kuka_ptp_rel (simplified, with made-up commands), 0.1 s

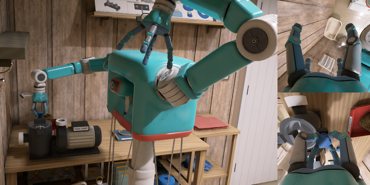R joints 24 77 -33 93 79 -82 162, 399 -521 204, -1 0 -100, -82 -57 1, 29, tips 0 -22 122, 21 0 121, 0 20 121, -21 0 121. L joints 47 124 25 131 -38 105 -62, 177 329 633, 40 14 -91, -43 -84 -32, 126, tips 0 73 123, 73 0 123, 0 -73 123, -73 0 123. Torso joints 657. Base. Camera 485 1003 709, -39 -89 -23, -92 39 6

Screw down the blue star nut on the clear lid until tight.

R: PTP_REL {A1 -0.01, A2 -0.01, A3 0.01, A4 0.04, A5 -0.04, A6 -0.01, A7 0.40}
R: GRIP(13.6)
L: PTP_REL {A1 0.04, A2 -0.05, A3 -0.01, A4 0.01, A5 -0.01, A6 0.04, A7 0.02}
